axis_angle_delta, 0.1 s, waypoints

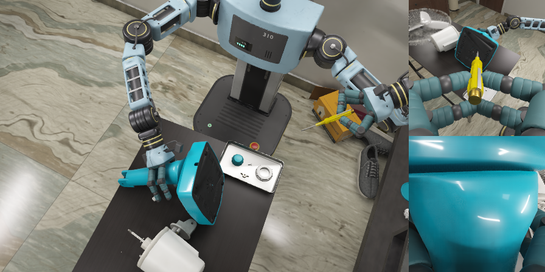R 691 -6 82, 50 69 -53, 80 -12 59, 84, tips 19 -50 131, 19 50 131, -19 50 131, -19 -50 131. L 427 314 350, 57 -67 -48, -74 -67 5, 6, tips 19 10 107, 19 -12 107, -19 -5 108, -19 5 108. Camera 1023 210 1157, -44 -17 -88, -46 89 5

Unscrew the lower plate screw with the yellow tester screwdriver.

right position: 0.3 0.4 -0.3; rotation: 0.79 0.01 0.61 0.3; gripper: 8.4; index: 0.0 0.0 0.0; middle: 0.0 0.0 0.0; ring: 0.0 0.0 0.0
left position: 0.0 0.0 0.1; gripper: 0.0; thumb: 0.0 -1.3 -1.1; index: -0.3 1.9 -1.7; middle: 0.0 2.0 -2.0; ring: 0.0 -2.0 -2.0
